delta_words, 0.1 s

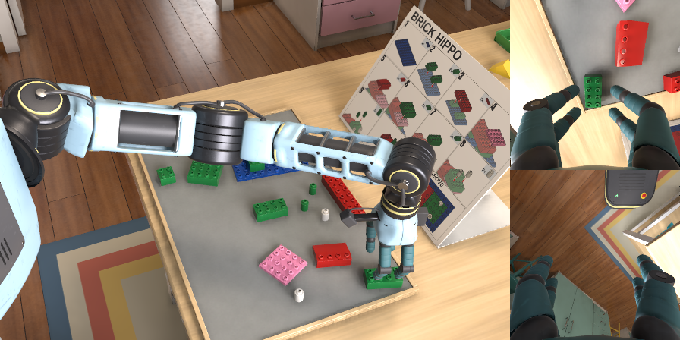R -168 567 38, 0 100 0, 33 0 94, 112, tips 19 -66 131, 19 66 131, -19 66 131, -19 -66 131. L 225 842 643, -2 100 0, -7 0 100, 42, tips 19 29 131, 19 -29 131, -19 -29 131, -19 29 131. Base. Camera 913, 0 70 72, 100 0 0

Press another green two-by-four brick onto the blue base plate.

R right 0 L right 5 down 3 near 4 tipright 1 open 1t500500500i500499500m500499500r500500500 B500500500
